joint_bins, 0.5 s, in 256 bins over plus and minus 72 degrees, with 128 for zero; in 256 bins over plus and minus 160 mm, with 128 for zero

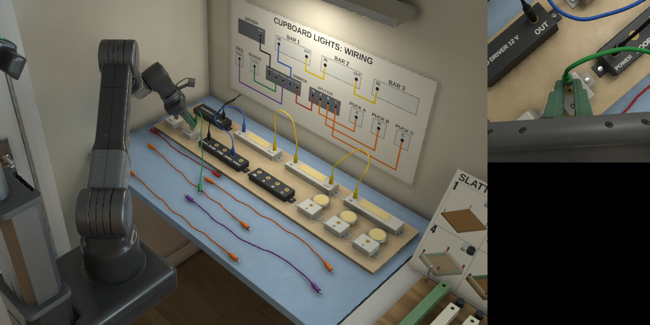R joints -44 67 58 -36 56 103, 660 361 65, 39 -30 -87, -61 -79 0, 12. Torso joints 503. Camera -469 -955 1233, 57 54 -61, 69 -72 1

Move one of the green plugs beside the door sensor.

128 130 127 130 127 127 0 128
